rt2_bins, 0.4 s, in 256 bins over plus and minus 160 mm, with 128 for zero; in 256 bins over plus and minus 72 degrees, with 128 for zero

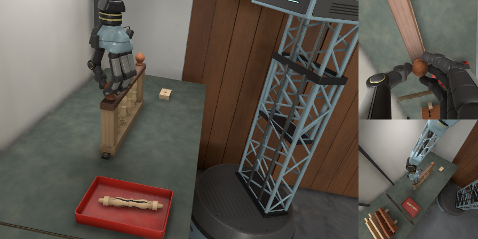R 739 184 242, 1 0 -100, -73 69 -1, 32, tips 0 -25 176, 30 16 176, 0 31 179, -30 15 175. Camera 772 954 571, -28 -83 -49, -96 25 13

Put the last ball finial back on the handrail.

0 128 127 126 128 128 116 225 128 128 128 128 128 128 128 128 128 128 128 128
